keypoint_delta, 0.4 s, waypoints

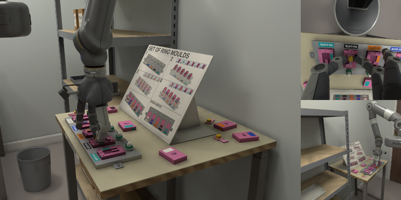R -156 331 765, -1 100 3, -48 -3 87, 21, tips 0 -24 175, 30 98 175, 0 20 177, -30 95 176. Base. Camera 376, 0 28 96, 100 0 0

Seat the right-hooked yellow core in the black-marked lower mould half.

R500496500502501496498501504t500499501i500520486m500502501r500528483 B500500500
